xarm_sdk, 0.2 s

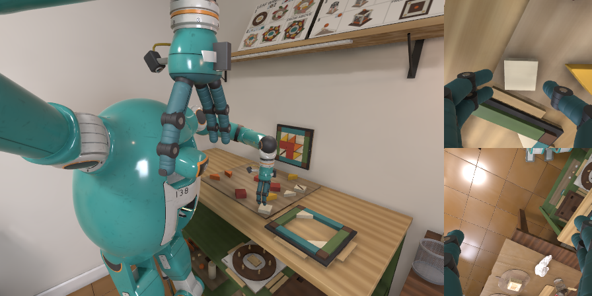R 327 -250 451, 0 0 -100, 0 100 0, 126, tips 0 -75 146, 12 74 147, -12 74 147. L 323 307 74, 0 -2 -100, 4 100 -2, 59, tips 0 39 145, 12 -38 146, -12 -38 146. Base. Camera 472 -506 534, -38 88 -28, 92 39 0
right.set_servo_cartesian([326.9, -249.8, 451.0, 179.9, -0.1, 179.8])
right.set_gripper_position(850)
right.move_thumb(0.0, -74.9, 145.6)
right.move_index(11.5, 73.6, 146.7)
right.move_middle(-11.5, 73.6, 146.7)
left.set_servo_cartesian([323.0, 306.6, 73.7, -179.0, 0.0, 177.6])
left.set_gripper_position(400)
left.move_thumb(0.0, 38.7, 145.3)
left.move_index(11.5, -37.6, 146.3)
left.move_middle(-11.5, -37.8, 146.3)
base.move(0.0, 0.0, 0.0)

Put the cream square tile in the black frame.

right.set_servo_cartesian([326.8, -249.7, 451.1, 179.9, 0.0, 179.8])
left.set_servo_cartesian([326.9, 308.5, 67.2, -179.5, -0.1, 178.4])
left.set_gripper_position(402)
left.move_thumb(0.0, 38.5, 145.3)
left.move_index(11.5, -37.4, 146.3)
left.move_middle(-11.5, -38.2, 146.4)
base.move(-0.1, -0.1, 0.0)
